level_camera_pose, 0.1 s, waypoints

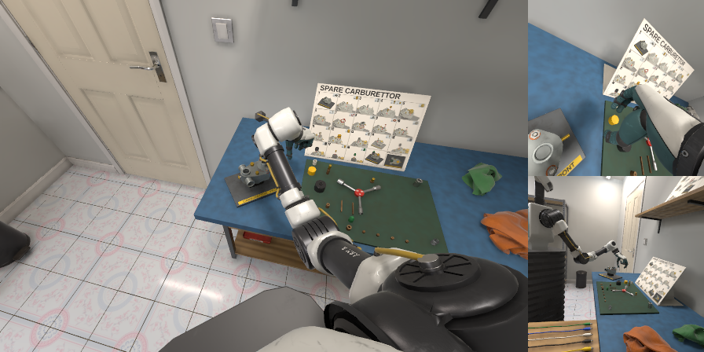R 114 549 590, 3 100 4, 57 -5 82, 43, tips 15 14 124, 23 73 125, 7 73 125, -10 40 66, -21 40 59. Base. Head -26 49. Camera 694, 0 76 65, 100 0 0
R529637397503600504557495582043t500500500i500500500m500500500r500500500l500500500 B500500500 E500500

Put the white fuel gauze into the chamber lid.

R538638403502600504529495596033t500505499i500498500m500498500 E501500
